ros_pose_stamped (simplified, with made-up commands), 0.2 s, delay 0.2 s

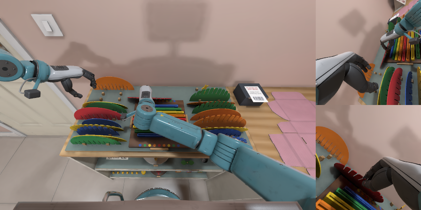R 556 57 98, 50 -1 -87, 87 -1 50, 0, tips 15 38 124, 20 52 125, 4 52 125. L 492 283 215, 11 -9 -99, -75 65 -14, 47, tips 15 -16 124, 21 -78 125, 4 -78 125. Base. Head 0 52. Camera 137 0 575, 62 0 -79, 0 -100 0
right_pose: {position: {x: 0.5557, y: 0.0565, z: 0.0977}, orientation: {x: 0.688, y: 0.679, z: 0.180, w: 0.184}}
right_gripper: {position: 0.0000}
right_thumb: {thumb_x: 0.0151, thumb_y: 0.0382, thumb_z: 0.1240}
right_index: {index_x: 0.0204, index_y: 0.0515, index_z: 0.1252}
right_middle: {middle_x: 0.0039, middle_y: 0.0517, middle_z: 0.1254}
left_pose: {position: {x: 0.4923, y: 0.2830, z: 0.2149}, orientation: {x: -0.415, y: 0.907, z: -0.063, w: 0.031}}
left_gripper: {position: 0.0467}
left_thumb: {thumb_x: 0.0148, thumb_y: -0.0160, thumb_z: 0.1244}
left_index: {index_x: 0.0208, index_y: -0.0777, index_z: 0.1254}
left_middle: {middle_x: 0.0036, middle_y: -0.0777, middle_z: 0.1249}
base: {forward: 0.0000, left: 0.0000, turn_left: 0.000}
head: {pan: -0.001, tilt: 0.908}

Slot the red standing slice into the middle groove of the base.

right_pose: {position: {x: 0.5919, y: 0.0570, z: 0.1200}, orientation: {x: 0.703, y: 0.700, z: 0.085, w: 0.090}}
right_thumb: {thumb_x: 0.0161, thumb_y: 0.0476, thumb_z: 0.1212}
right_index: {index_x: 0.0201, index_y: 0.0460, index_z: 0.1231}
right_middle: {middle_x: 0.0041, middle_y: 0.0484, middle_z: 0.1240}
left_pose: {position: {x: 0.4925, y: 0.2828, z: 0.2147}, orientation: {x: -0.415, y: 0.907, z: -0.063, w: 0.031}}
left_gripper: {position: 0.0469}
left_thumb: {thumb_x: 0.0149, thumb_y: -0.0158, thumb_z: 0.1244}
left_index: {index_x: 0.0212, index_y: -0.0776, index_z: 0.1257}
left_middle: {middle_x: 0.0037, middle_y: -0.0778, middle_z: 0.1249}
head: {pan: -0.003, tilt: 0.907}
